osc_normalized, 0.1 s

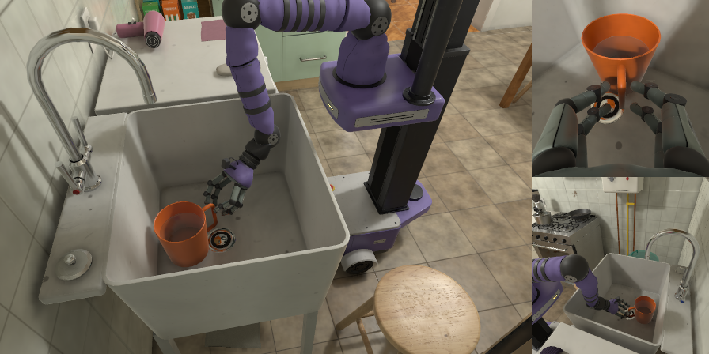R 551 256 110, 69 42 -59, 53 -85 0, 28, tips 19 -21 147, 18 22 147, -18 22 147, -18 -23 146. Camera 510 944 923, -11 -69 -72, -98 18 -2

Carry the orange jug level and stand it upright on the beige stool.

[0.011, 0.006, -0.020, 0.000, 0.000, 0.000, 0.69, 0.000, 0.000, 0.000, 0.000, 0.000, 0.000, 0.000, 0.000, 0.000, 0.000, 0.000, 0.000]
